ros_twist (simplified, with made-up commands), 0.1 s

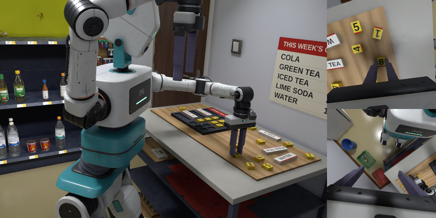R 340 -153 424, 0 0 -100, 0 100 0, 128. L 509 214 31, 0 0 -100, -76 -65 0, 27. Base. Camera 536 -972 584, -28 91 -31, 95 31 5

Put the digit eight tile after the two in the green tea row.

right_twist: {linear: {x: 0.000, y: 0.000, z: 0.000}, angular: {x: 0.00, y: 0.00, z: 0.00}}
right_gripper: {position: 0.128}
left_twist: {linear: {x: -0.007, y: 0.007, z: 0.090}, angular: {x: 0.01, y: 0.02, z: 0.08}}
left_gripper: {position: 0.000}
cmd_vel: {linear: {x: 0.000, y: 0.000}, angular: {z: 0.00}}
